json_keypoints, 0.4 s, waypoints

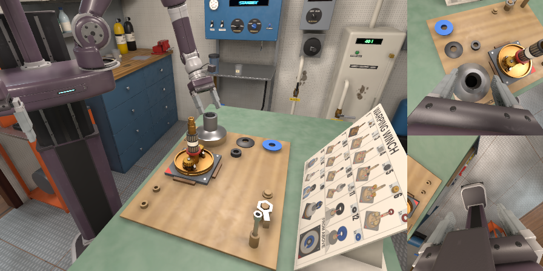R 343 -67 292, 0 0 -100, 0 -100 0, 94. L 199 538 155, 57 6 -82, 11 -99 1, 73. Base. Camera 910 112 548, -74 41 -53, 50 87 -3
{"right": {"points": [343.2, -66.7, 412.3, 343.0, -9.8, 292.3, 343.0, -123.8, 292.4]}, "left": {"points": [129.9, 530.7, 252.9, 203.7, 491.8, 154.9, 193.5, 583.8, 154.5]}, "base": [0.0, 0.0, 0.000]}

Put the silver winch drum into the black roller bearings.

{"right": {"points": [343.1, -67.1, 412.3, 342.9, -10.2, 292.3, 342.9, -124.2, 292.3]}, "left": {"points": [129.5, 530.8, 215.5, 203.1, 492.4, 117.3, 192.7, 584.3, 117.1]}, "base": [0.1, 0.0, 0.000]}
